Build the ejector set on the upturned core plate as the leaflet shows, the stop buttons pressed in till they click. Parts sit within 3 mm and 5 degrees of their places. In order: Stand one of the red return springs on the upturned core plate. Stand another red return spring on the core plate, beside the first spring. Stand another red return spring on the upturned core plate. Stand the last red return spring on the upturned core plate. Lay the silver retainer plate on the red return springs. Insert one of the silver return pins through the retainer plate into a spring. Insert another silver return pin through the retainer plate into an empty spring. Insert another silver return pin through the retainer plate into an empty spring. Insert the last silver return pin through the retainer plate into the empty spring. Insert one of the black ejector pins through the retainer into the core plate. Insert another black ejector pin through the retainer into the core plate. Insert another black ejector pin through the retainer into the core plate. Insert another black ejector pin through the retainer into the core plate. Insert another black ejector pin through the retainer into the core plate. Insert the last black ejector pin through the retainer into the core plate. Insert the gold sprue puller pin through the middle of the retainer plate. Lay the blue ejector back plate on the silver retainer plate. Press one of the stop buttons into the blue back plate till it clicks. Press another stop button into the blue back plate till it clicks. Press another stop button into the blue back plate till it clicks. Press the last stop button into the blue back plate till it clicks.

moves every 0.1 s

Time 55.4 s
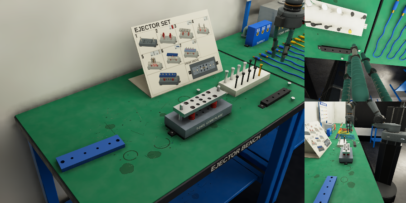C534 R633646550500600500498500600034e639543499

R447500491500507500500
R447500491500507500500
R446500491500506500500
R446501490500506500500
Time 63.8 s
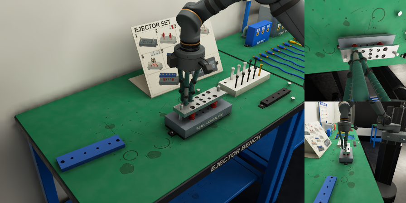C534 R530655478501600499520501598015e575550458

R500502499500500500507
R500500500500500500500
hold
hold
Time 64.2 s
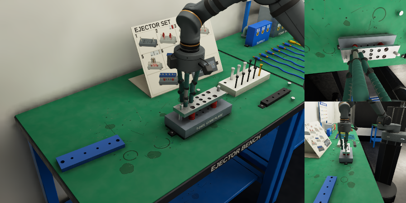C534 R529655478501600499520501598022e575551458

hold
hold
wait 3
R500498500
R501495501
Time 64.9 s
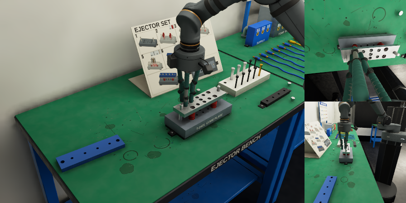C534 R530654478501600499520501598022e575551458

R504489505
R509486512500500500508
R518488523
R527491533
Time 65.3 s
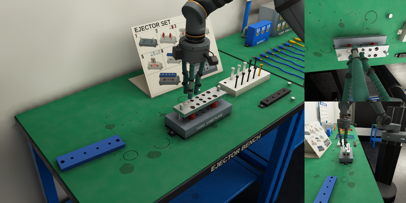C534 R534650483500600499520501598028e579548460

R532495539
R533498542
R534499542
R534499542
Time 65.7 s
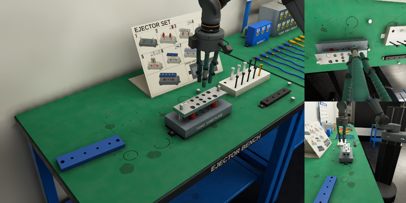C534 R550648503500600499520501598030e589546470

R534500543501500500500
R534500543
R534500542
R534499543
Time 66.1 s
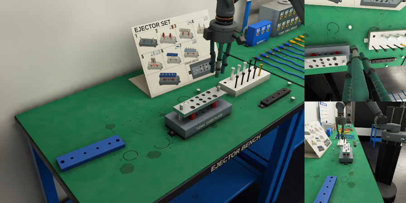C534 R566648522500600499520501598030e598546481

R534499543
R534500542
R533502541
R531504539
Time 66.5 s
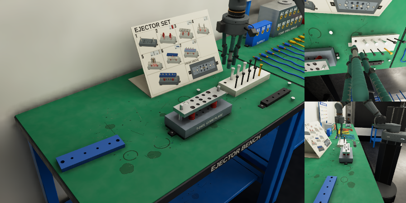C534 R580648540500600499520501598030e606549493

R524507531501500500500
R517510521
R508509510
R503506504
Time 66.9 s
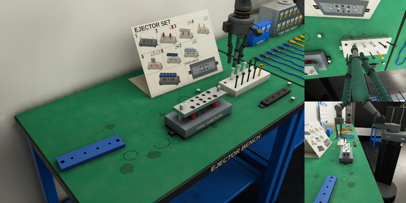C534 R587652548500600500520500598030e611553500

R500503501
hold
hold
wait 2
R500502500
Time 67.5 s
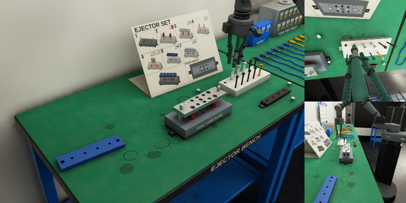C534 R587653548500600500520500598030e610554500

R500505500
R500510500
R500513501
R500510500
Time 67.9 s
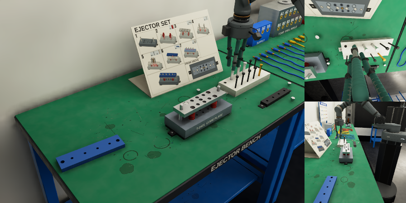C534 R587656548500600500520500598030e610555501

R500505500500500500477
R500502500
hold
R500501500
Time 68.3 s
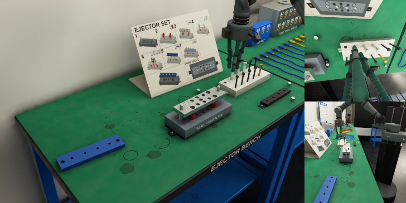C534 R587658548500600500520500598020e610556502

hold
hold
hold
hold
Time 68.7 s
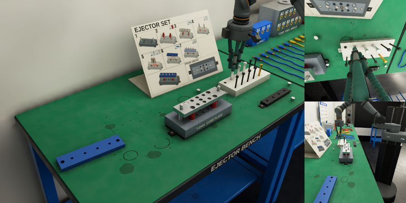C534 R587658548500600500520500598015e610556502

R500498500
R500493500
R500481500
R499470499
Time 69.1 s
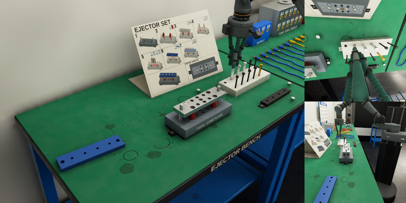C534 R587652548500600500520500598015e610554500

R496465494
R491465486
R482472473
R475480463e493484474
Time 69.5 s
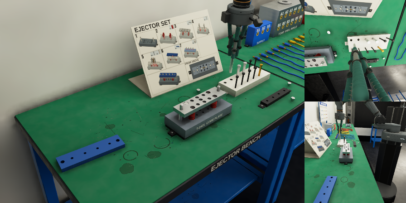C534 R581639540500600501520499598015e610547493

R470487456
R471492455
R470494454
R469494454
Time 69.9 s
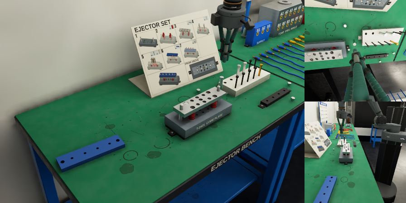C534 R568635520500600501520499598004e605542480

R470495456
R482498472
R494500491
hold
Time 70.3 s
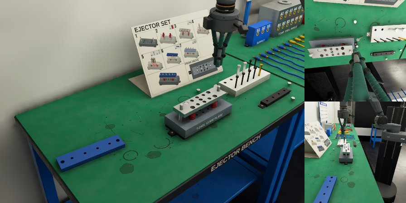C534 R561634510500600500520499598004e601540472

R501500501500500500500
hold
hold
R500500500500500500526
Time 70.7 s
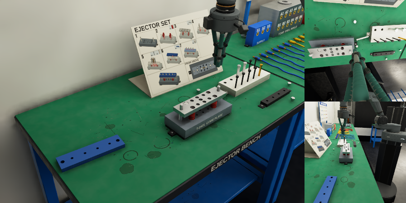C534 R561634510500600501520499598004e601540472

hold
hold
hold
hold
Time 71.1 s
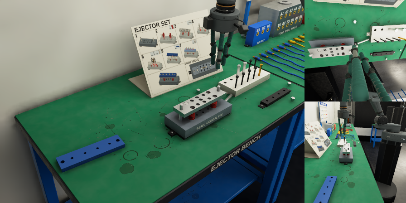C534 R561634510500600501520499598030e601540472

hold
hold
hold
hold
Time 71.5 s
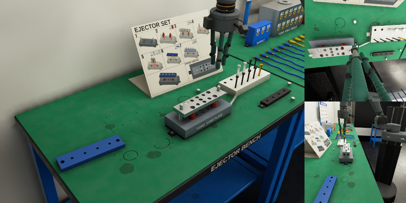C534 R561634510500600501520499598030e601540472

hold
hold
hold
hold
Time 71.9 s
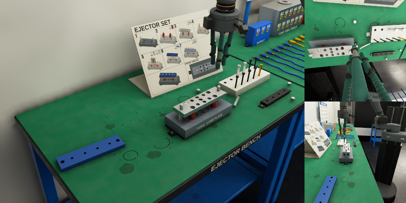C534 R561634510500600501520499598030e601540472

hold
hold
hold
hold
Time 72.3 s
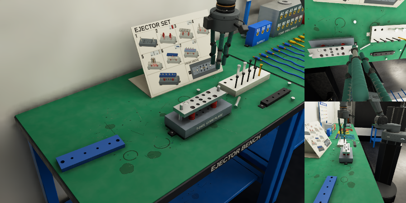C534 R561634510500600501520499598030e601540472

hold
hold
R500501500500502500497
R501502500500505500500
R503503499500511500497
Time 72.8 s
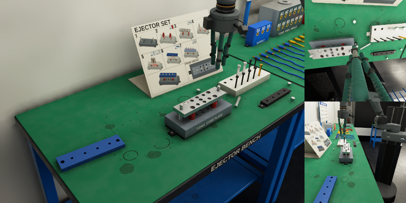C534 R561634510500600501523499597027e601540472

R505504498500515500500
R506504498500517500500
R506504499500518501500
R506504499500519501500
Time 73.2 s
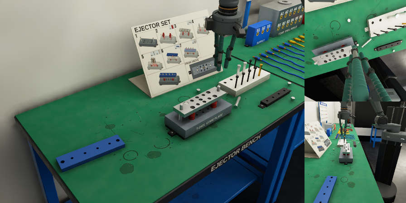C534 R564636510500600500547500588027e602539471

R505505498500519500500
R505505498500518500500
R506505498500518500500
R506504498501518500500
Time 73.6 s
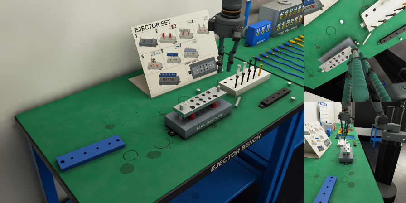C534 R566638509500600500570500571027e602539470

R506504498500518500500
R505504498500519500500
R505505498500519500500
R506505498500518500500
